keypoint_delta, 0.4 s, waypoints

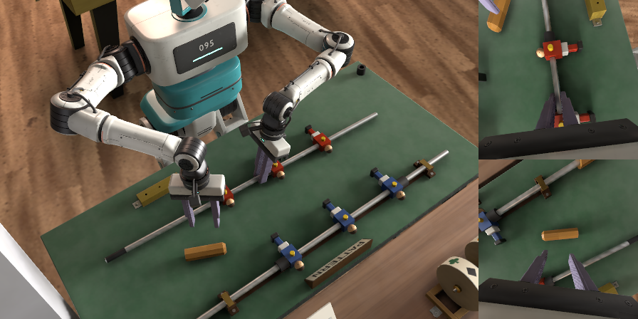R -164 1093 686, 0 100 -6, -100 0 8, 54. L -15 1154 873, -21 97 -13, -52 0 85, 15. Base. Camera 1172, -5 77 63, 100 7 0

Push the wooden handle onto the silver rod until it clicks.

R500501470481500468514501550 L500500500507500487492500512 B500500500
